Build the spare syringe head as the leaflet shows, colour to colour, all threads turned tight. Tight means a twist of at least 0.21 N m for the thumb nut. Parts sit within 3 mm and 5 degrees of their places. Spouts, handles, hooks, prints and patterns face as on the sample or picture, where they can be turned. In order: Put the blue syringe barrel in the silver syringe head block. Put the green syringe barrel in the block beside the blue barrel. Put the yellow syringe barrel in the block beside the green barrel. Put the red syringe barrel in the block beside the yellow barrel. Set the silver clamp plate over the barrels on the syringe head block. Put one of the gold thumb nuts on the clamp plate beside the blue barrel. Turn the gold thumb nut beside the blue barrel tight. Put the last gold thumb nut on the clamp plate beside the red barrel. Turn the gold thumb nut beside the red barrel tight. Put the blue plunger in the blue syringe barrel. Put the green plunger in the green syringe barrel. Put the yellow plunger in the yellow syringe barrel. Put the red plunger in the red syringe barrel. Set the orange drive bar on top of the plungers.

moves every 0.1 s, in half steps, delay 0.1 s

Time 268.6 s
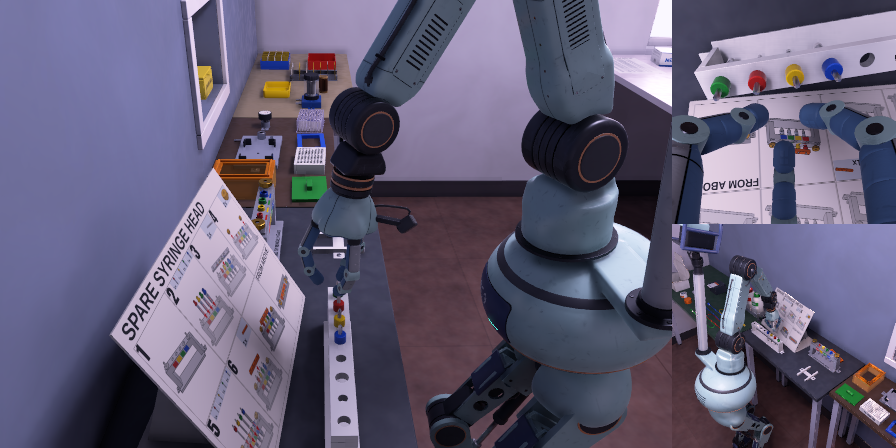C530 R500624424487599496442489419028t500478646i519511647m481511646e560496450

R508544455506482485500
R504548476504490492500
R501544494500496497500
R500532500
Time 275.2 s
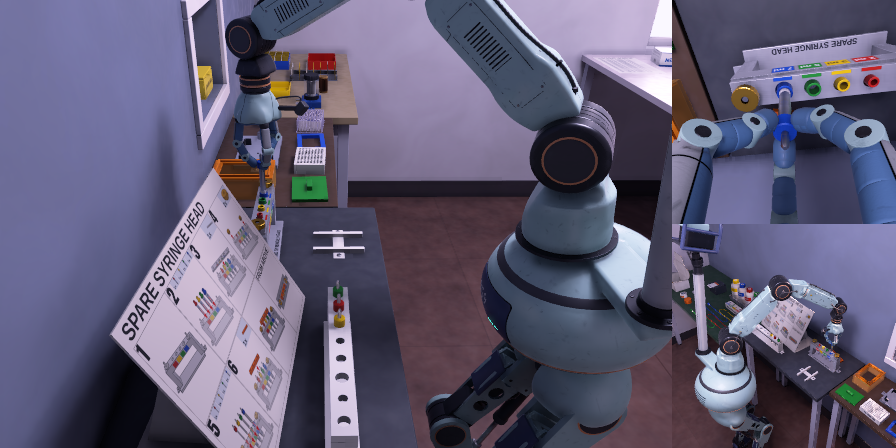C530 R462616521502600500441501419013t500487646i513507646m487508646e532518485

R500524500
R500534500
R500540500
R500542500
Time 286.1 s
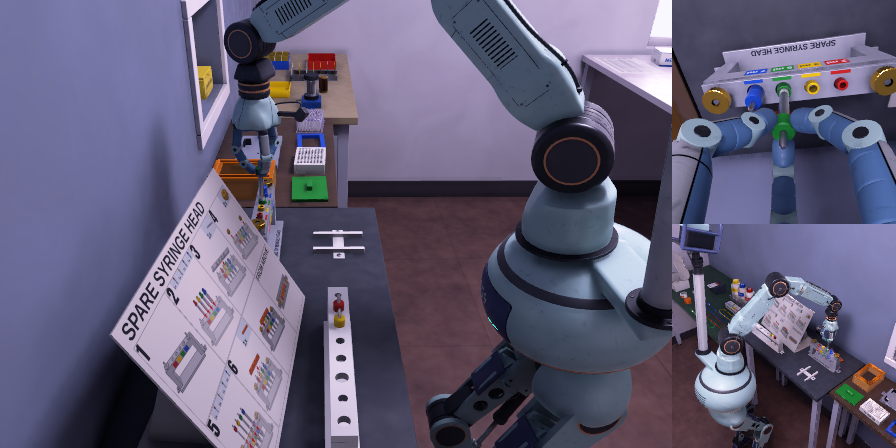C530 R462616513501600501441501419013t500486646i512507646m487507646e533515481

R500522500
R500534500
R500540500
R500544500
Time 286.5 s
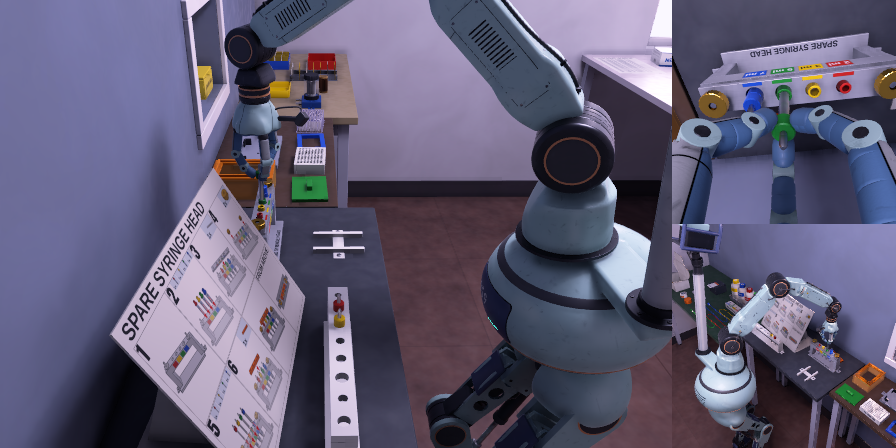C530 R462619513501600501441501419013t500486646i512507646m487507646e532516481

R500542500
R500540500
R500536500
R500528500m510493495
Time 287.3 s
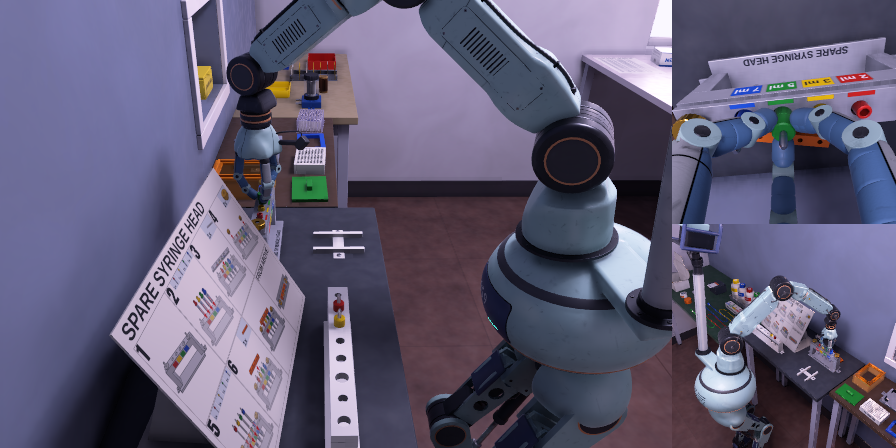C530 R462631513501600501441501419013t500486646i512507646m487507646e528520483

Rt500504498i495497497m505497497
Rt500501500i499500500m501500500
Rt500498500i502501500m498501500
Rt500496500i503502500m496502500
Ri503502500
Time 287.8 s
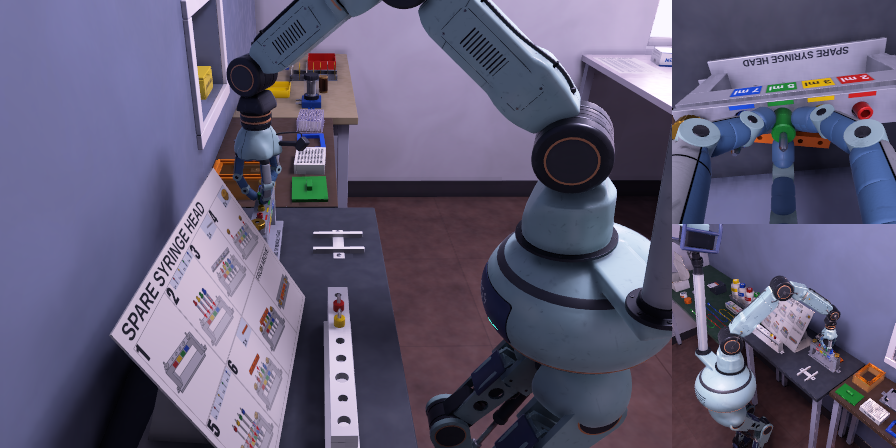C530 R462631513501600501441501419017t500484647i514508647m485508646e528520483

Rm498501500
Rt500499500i502501500m499501500
Rt500499500
Ri501501500
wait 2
R500490500t500498500i502501500m498502500
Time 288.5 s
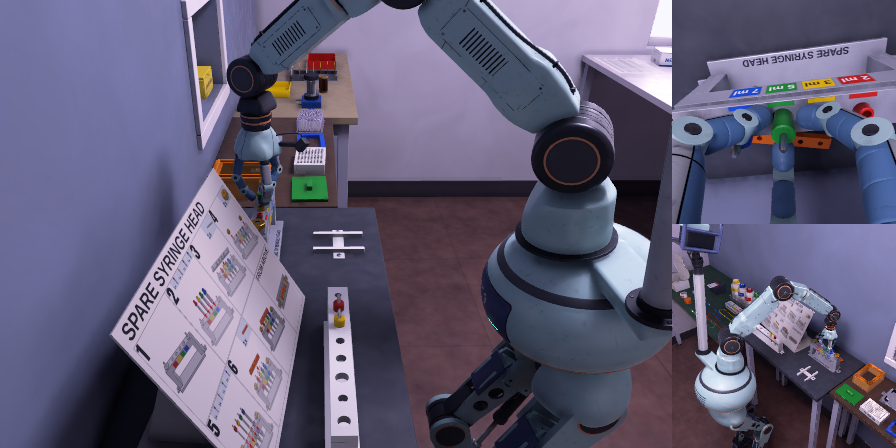C530 R462632513501600501441501419023t500480646i517510647m483509646e528521483

R500478500
R500466500t500498500
R502458499
R507458487502500509500
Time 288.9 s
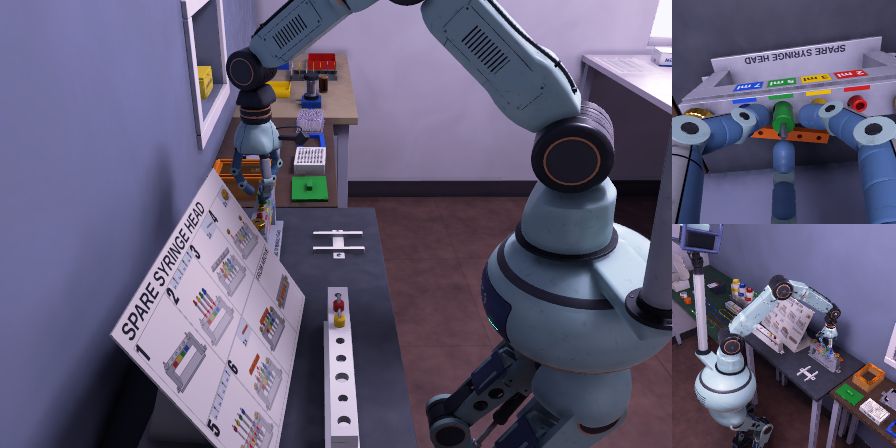C530 R462627513501600501441501419027t500479646i519511647m481511646e530519482

R516464469505498519500
R528478445508498527500
R537494424508498532500
R544506411506496533500
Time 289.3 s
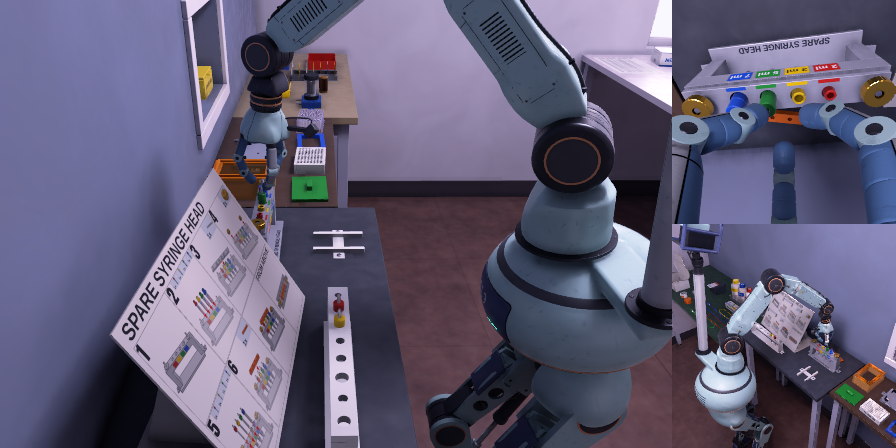C530 R465620506488599504442497419028t500478646i519511647m481511646e539508476

R548508406505496532500
R546508404500496523500
R546510404497494515500
R545512403494494505500
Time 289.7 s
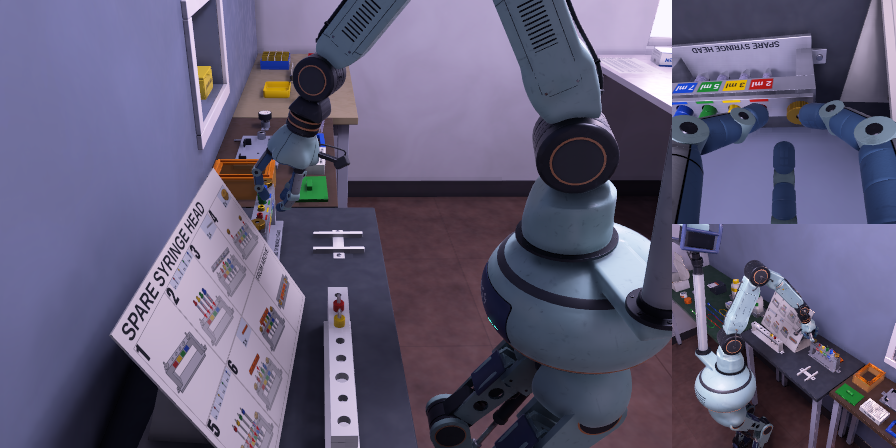C530 R474621486466594507446487417028t500478646i519511647m481511646e553499466

R542510405492494496500
R541508404492494493500
R542508402491494492500
R543508404492494486500
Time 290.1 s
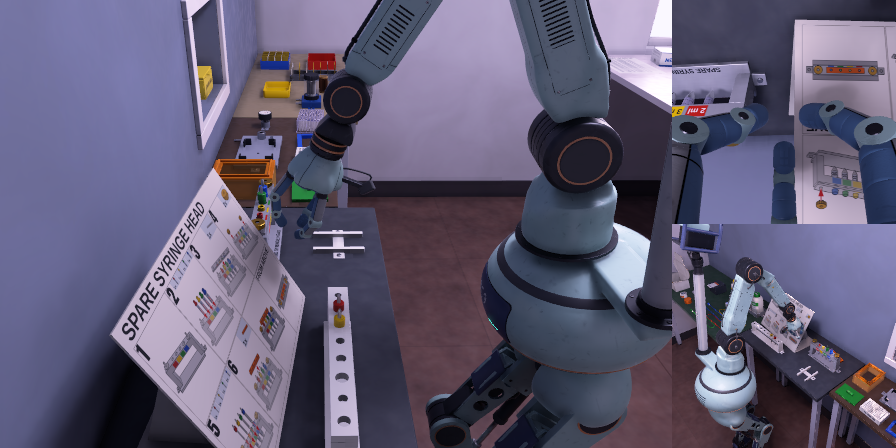C530 R484623465465594502450482415028t500478646i519511647m481511646e559496461

R542508402494494479500
R541508401497494474500
R539510402499494470500
R538512406502496470500
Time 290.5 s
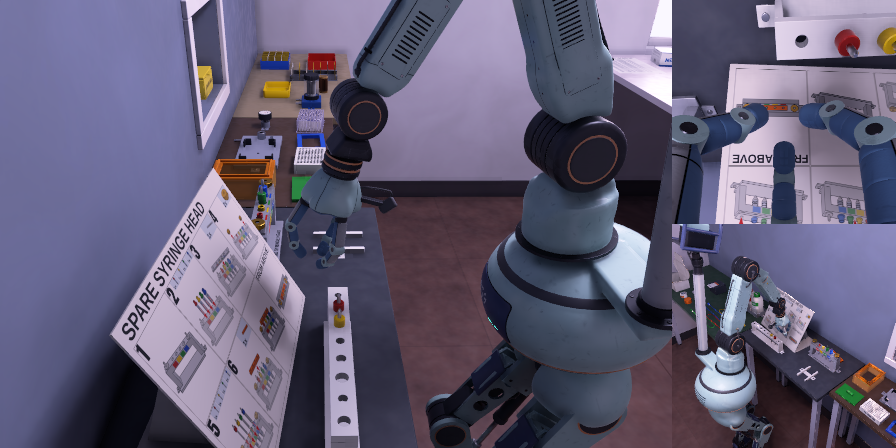C530 R493625443477597497451486414028t500478646i519511647m481511646e561495456

R535514413503496472500
R524526434503496478500
R515538458503498485500
R507544479501498492500
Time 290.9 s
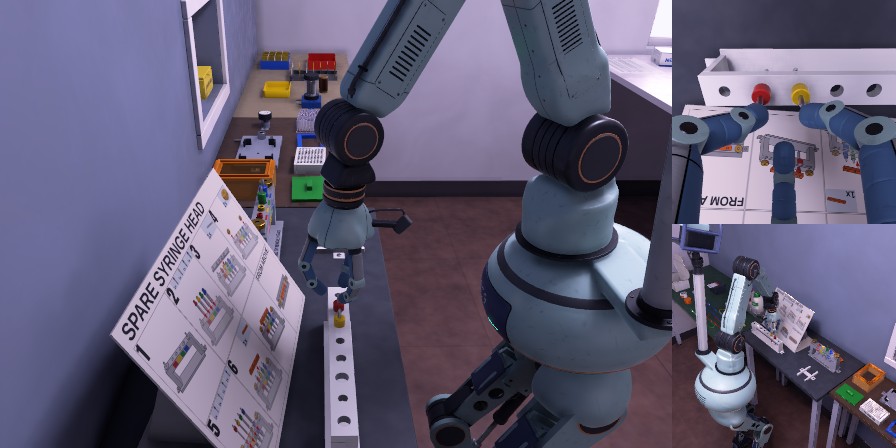C530 R501629425496600499452497412028t500478646i519511647m481511646e554499449

R502542493
R500532500
R500522500
hold
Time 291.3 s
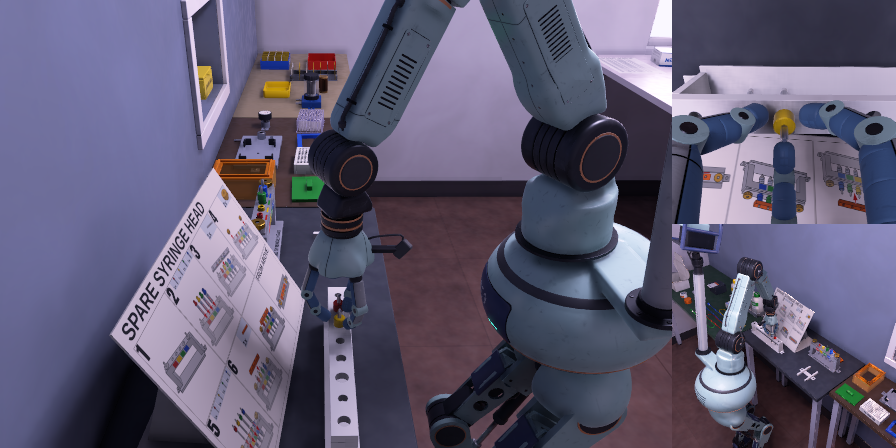C530 R502638422500600500453500412028t500478646i519511647m481511646e547503445

R500502500
hold
hold
Rt500505500i496498500m503498500
hold
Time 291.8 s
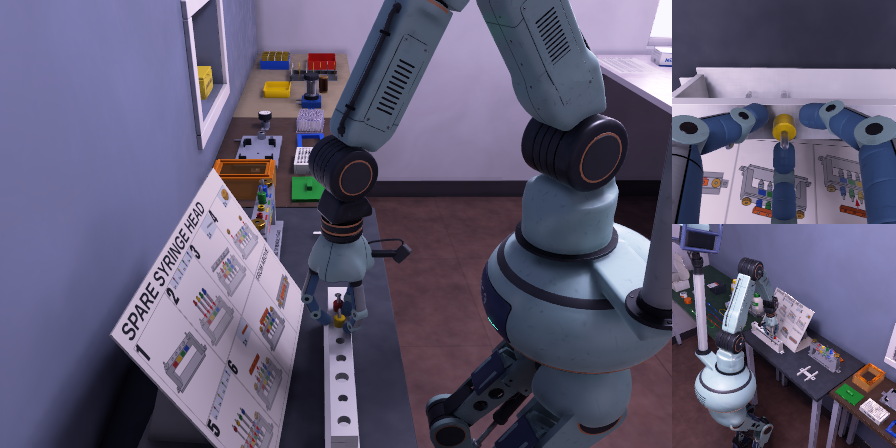C530 R502639422500600500453500412028t500478646i519511647m481511646e546504444

Rt500505500i496498500m503498500
Rt500505500i496497500m504498500
Rt500505500i496497500
Rt500505500i496497500m504498500
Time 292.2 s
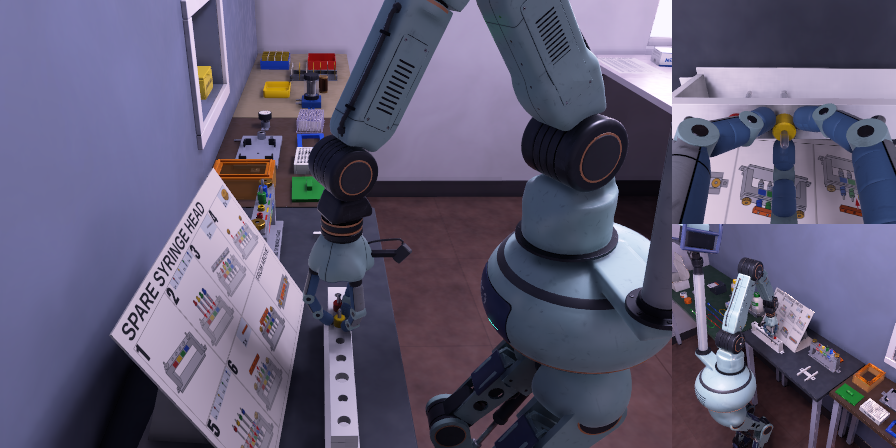C530 R502639422500600500453500412017t500485647i514508647m485509646e546504444

Rt500501499i498499499m501499499
Rt500504497i494497496m505497497
R500502500t500507496i490495494m509494495
Rt500508496i489494494m511494494
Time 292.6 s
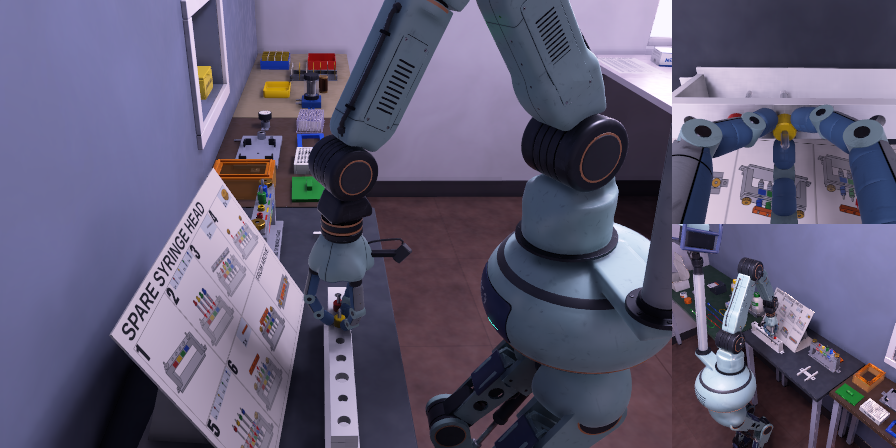C530 R502639422500600500453500412014t500486646i513507646m486508646e546504444

hold
Rm510494495
hold
hold
R501492502498500501500
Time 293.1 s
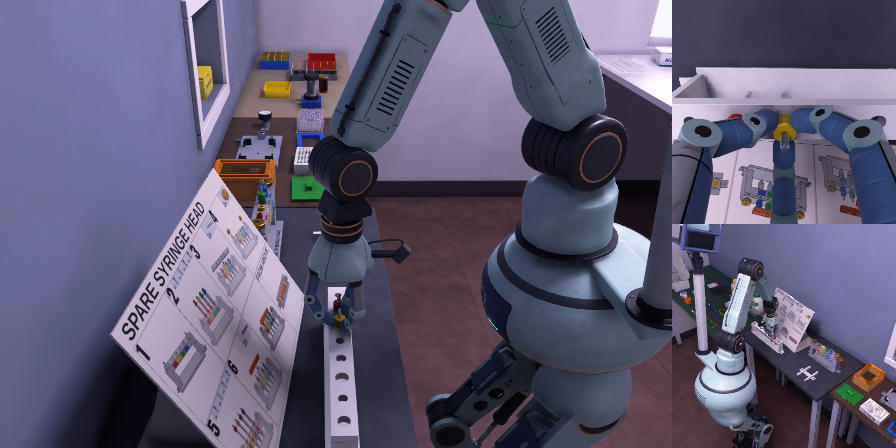C530 R502639422500600500453500412013t500487646i512507646m486508646e546504444

R501484504497500502500
R502476506495500504500
R504470505
R505468503498500504500
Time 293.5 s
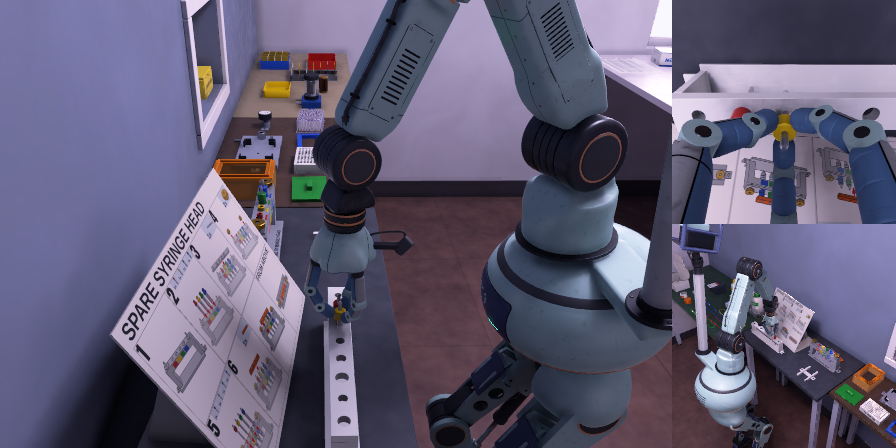C530 R503635423498600497452496412013t500487646i512507646m486508646e549502446

R504470505498500504500
R504474505
R504474505498500501500
R502470503
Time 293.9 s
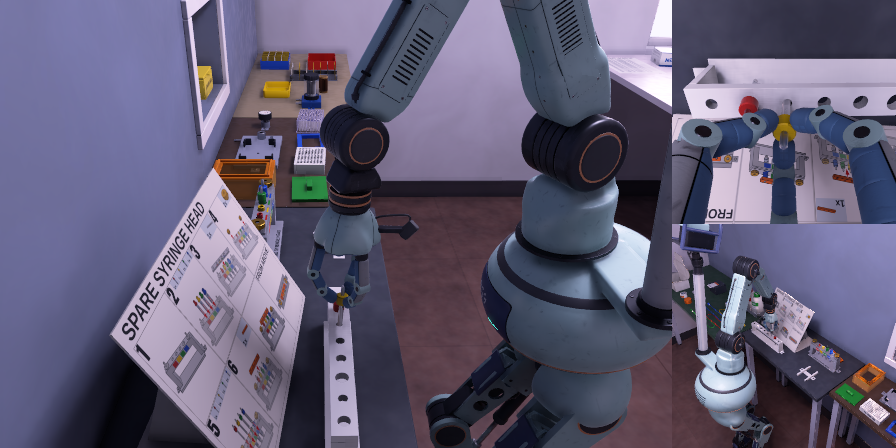C530 R503629424496600496453494412013t500487646i512507646m486508646e555498449

R501464502
R500454500
R498444501
R493444513498502504500
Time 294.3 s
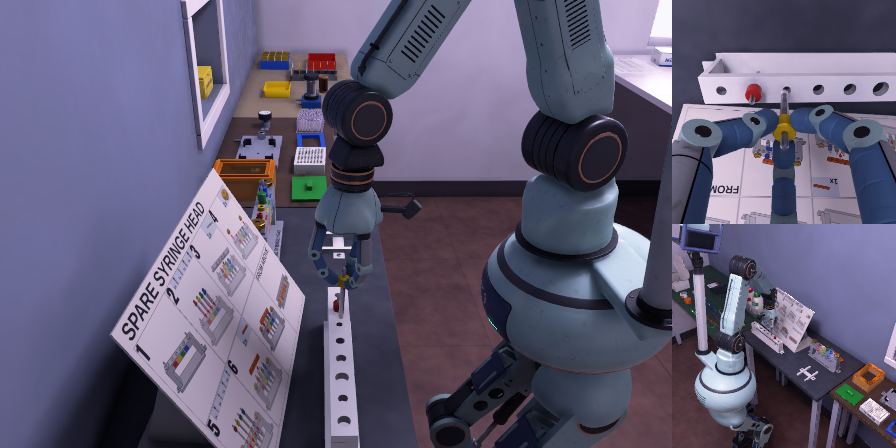C530 R503619424495600495453494412013t500487646i512507646m486508646e562495452

R487454531497502512500
R474466554496504521500
R465476574496504527500
R459482587501504530500
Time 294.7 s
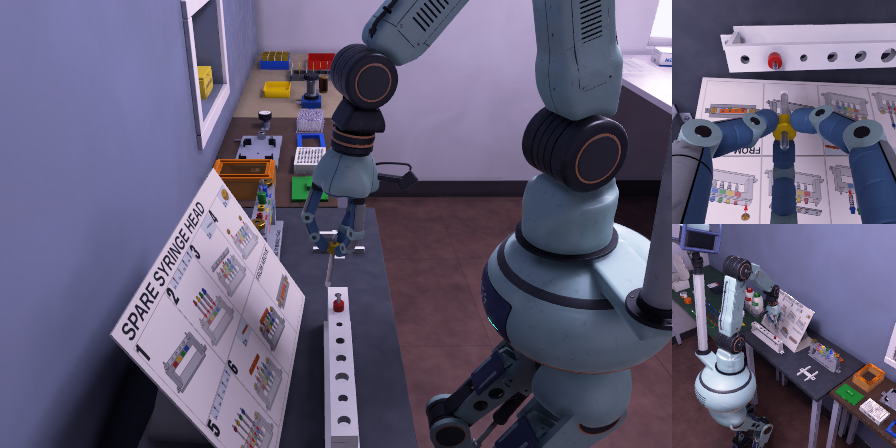C530 R499610433484598493452486413013t500487646i512507646m486508646e571492457

R456482592504504530500
R456486592507506528500
R454492590509506521500
R451498593508506514500
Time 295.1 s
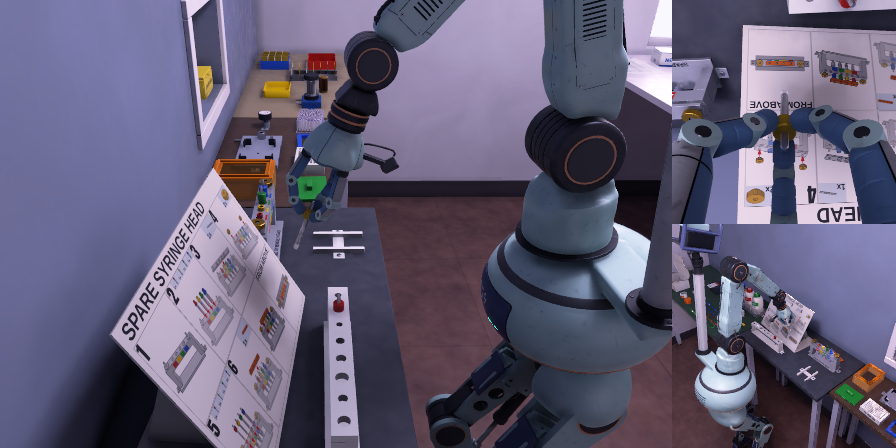C530 R489606453463593496453478415013t500487646i512507646m486508646e577490460

R451502593509508505500
R450504594509508498500
R451506593508506491500
R451508593506506482500
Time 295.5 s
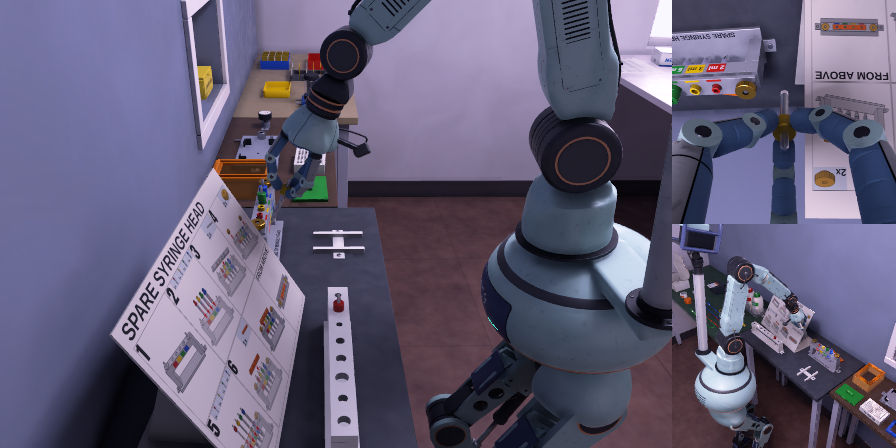C530 R478607474462592503449482416013t500487646i512507646m486508646e570492461

R448510592503506478500
R449512590500504474500
R452512584499504473500
R461510570496504473500
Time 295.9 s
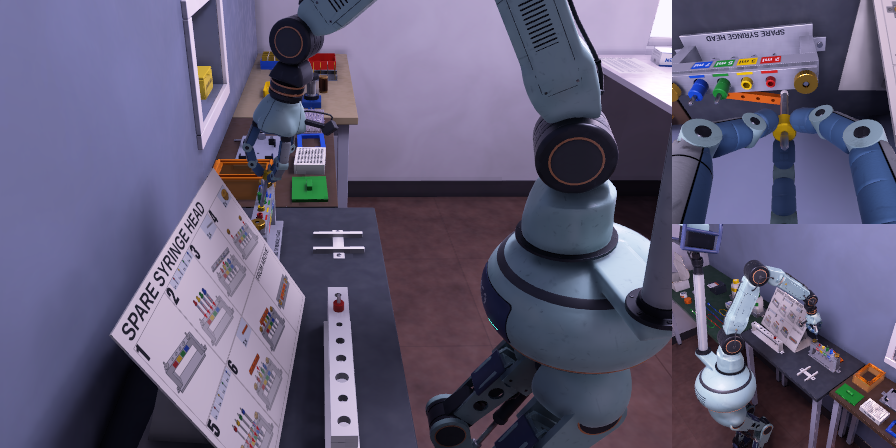C530 R468609494479598505444492417013t500487646i512507646m486508646e553499468

R470508555494504474500
R479506537495504478500
R486504521495502484500
R493500508498502491500
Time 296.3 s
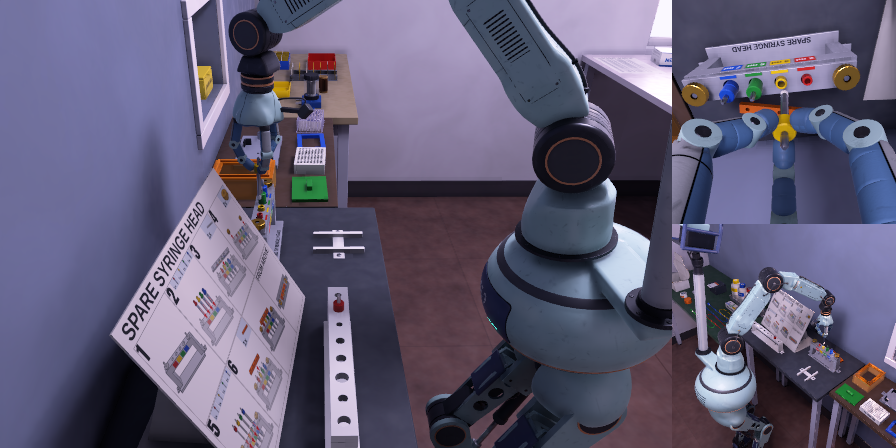C530 R463611505498600501441499419013t500487646i512507646m486508646e539509476

hold
R502500499500500500500
hold
hold
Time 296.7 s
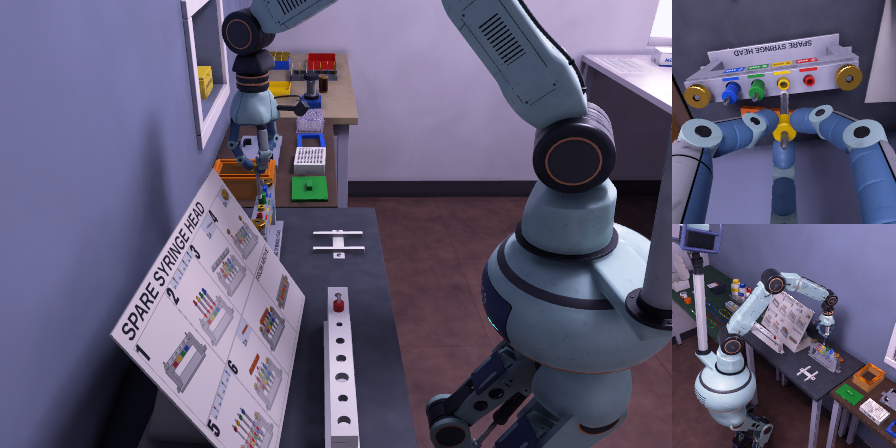C530 R463611505500600500441500420013t500487646i512507646m486508646e536511477

R500510500
R501518502
R501520502499500498500
R500516500
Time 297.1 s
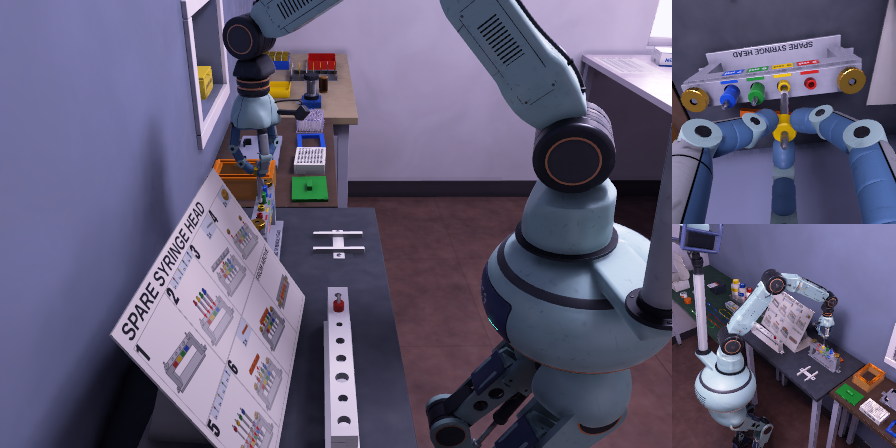C530 R463613505500600500441500420013t500487646i512507646m486508646e536512477

R500516500
R500516500
hold
R500504500
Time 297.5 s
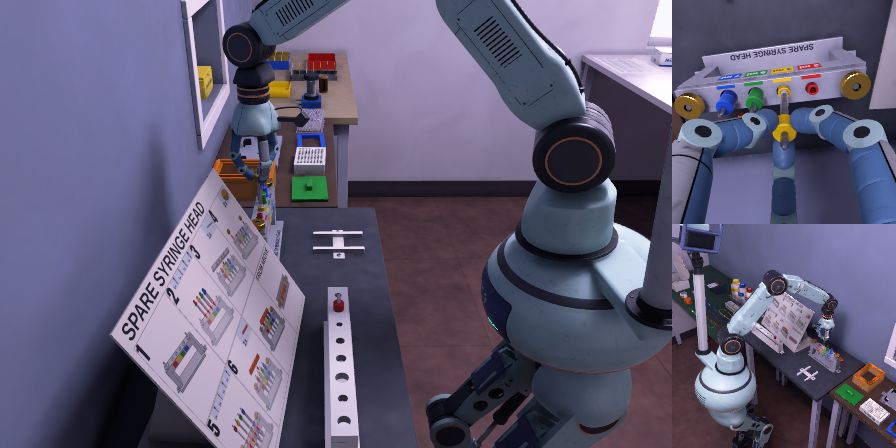C530 R463616505501600499441500420013t500487646i512507646m486508646e534513478

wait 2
R500512500
R500522500
R500532500
R500540500
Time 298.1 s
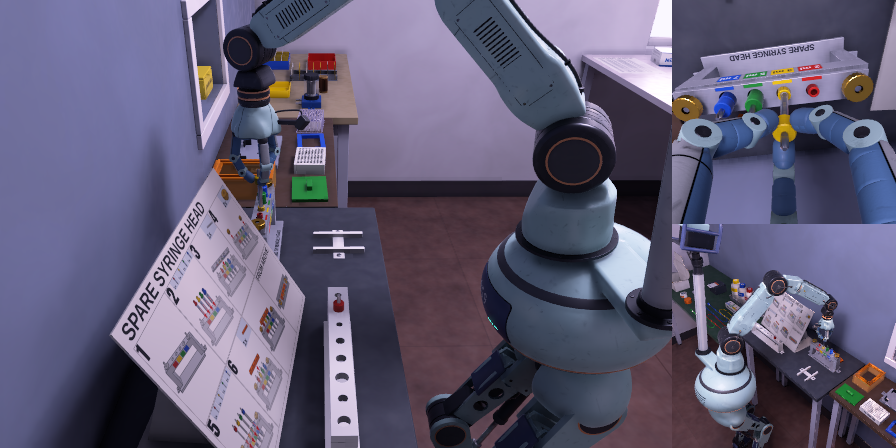C530 R463618505501600500441500420013t500487646i512507646m486508646e534514478

R500542500
R500540500
R500538500
R500534500
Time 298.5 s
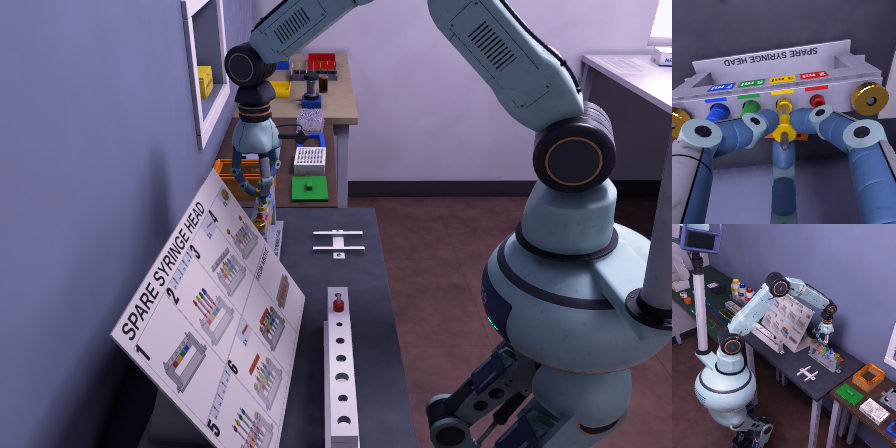C530 R463626505501600499441500420013t500487646i512507646m486508646e531516479

R500528500
R500522500
hold
hold
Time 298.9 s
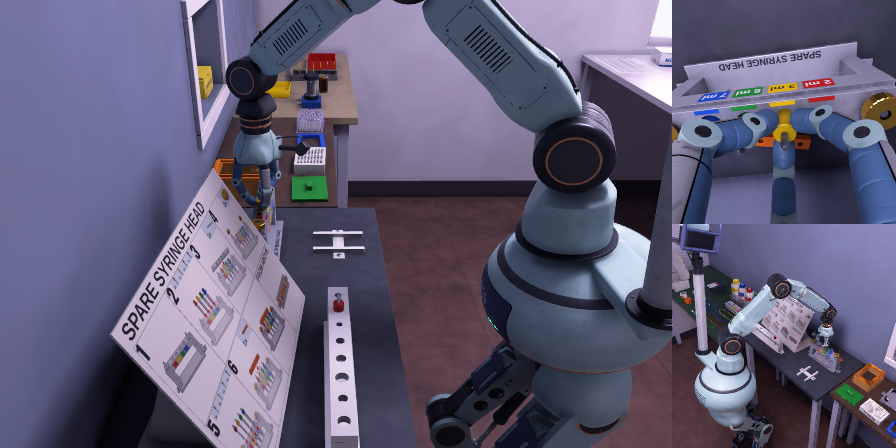C530 R463631505501600499441500420013t500487646i512507646m486508646e529518480

Rt500505498i493496497m508496497
Rt500502499i497499499m503499499
Rt500499500i501501500m499500500
Rt500497500i503502500m497501500
Rt500497500m497501500
hold
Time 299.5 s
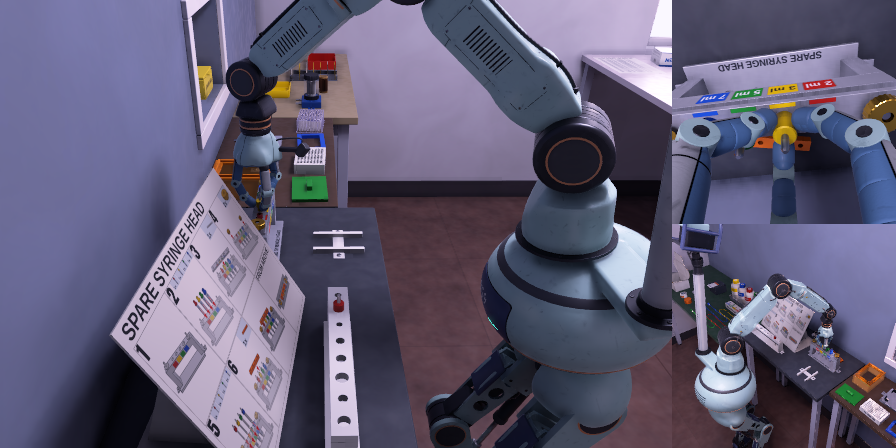C530 R463632505501600499441500420017t500485646i514508646m485508646e529519480

Rt500498500i502501500m500501500
Rt500498500
Rt500498500
Rt500498501m500500501
hold
Rt500497500i502502500m498501500
R500492500t500498500m498501500
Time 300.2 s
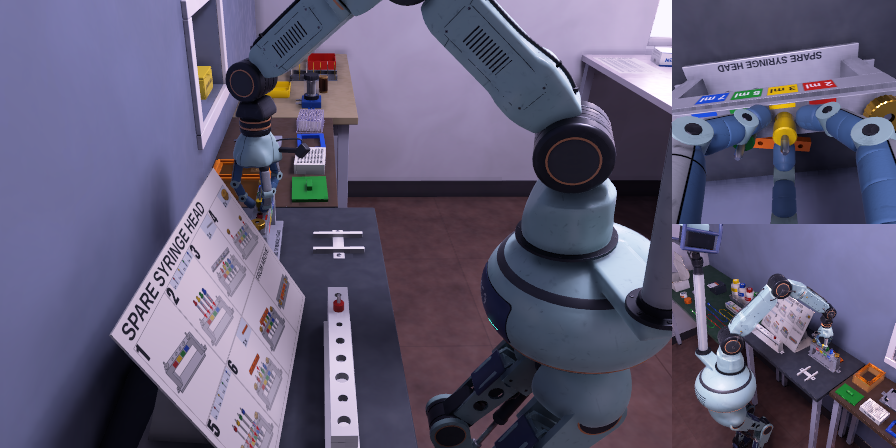C530 R463632505501600499441500420023t500480647i517509646m483510647e529519480

R500480500t500498500
R500466500
R500456497501500502500
R507456487502498509500
